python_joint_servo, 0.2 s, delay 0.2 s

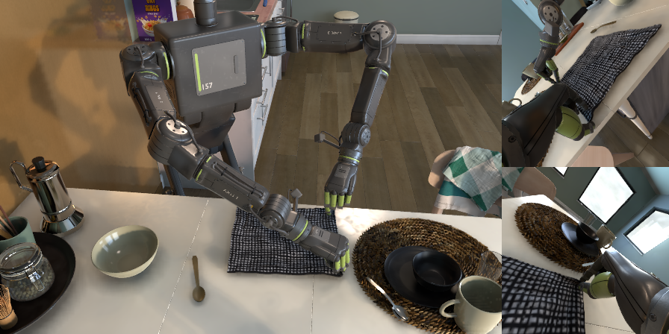R joints 77 7 -114 49 99 -7 -3, 659 47 25, 23 21 -95, 68 66 31, 0, tips 14 39 125, 16 53 126, 6 45 62, -10 43 56, -22 42 51. L joints 98 46 -140 103 -112 3 -162, 461 167 17, 6 -8 -99, -56 82 -10, 15, tips 15 -26 124, 15 -67 125, 6 -44 74, -10 -40 66, -21 -39 59. Torso joints 383. Camera 1182 -426 814, -74 35 -58, 45 89 -4
right.servo_j([1.345, 0.120, -1.985, 0.857, 1.732, -0.127, -0.053])
right.gripper.move(0.000)
right.move_thumb(0.014, 0.039, 0.125)
right.move_index(0.016, 0.053, 0.126)
right.move_middle(0.006, 0.045, 0.062)
right.move_ring(-0.010, 0.043, 0.056)
right.move_little(-0.022, 0.042, 0.051)
left.servo_j([1.712, 0.802, -2.447, 1.797, -1.961, 0.048, -2.830])
left.gripper.move(0.015)
left.move_thumb(0.015, -0.026, 0.124)
left.move_index(0.015, -0.067, 0.125)
left.move_middle(0.006, -0.044, 0.074)
left.move_ring(-0.010, -0.040, 0.066)
left.move_little(-0.021, -0.039, 0.059)
torso.move(0.383)

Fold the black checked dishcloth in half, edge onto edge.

right.servo_j([1.347, 0.120, -1.987, 0.858, 1.731, -0.126, -0.050])
right.move_thumb(0.020, 0.079, 0.104)
right.move_index(0.025, 0.014, 0.102)
right.move_middle(0.006, 0.045, 0.063)
right.move_little(-0.021, 0.041, 0.051)
left.servo_j([1.700, 0.806, -2.440, 1.794, -1.967, 0.046, -2.832])
left.gripper.move(0.000)
left.move_thumb(0.016, -0.036, 0.122)
left.move_index(0.016, -0.059, 0.123)
left.move_middle(0.006, -0.044, 0.070)
left.move_ring(-0.010, -0.040, 0.062)
left.move_little(-0.020, -0.039, 0.055)
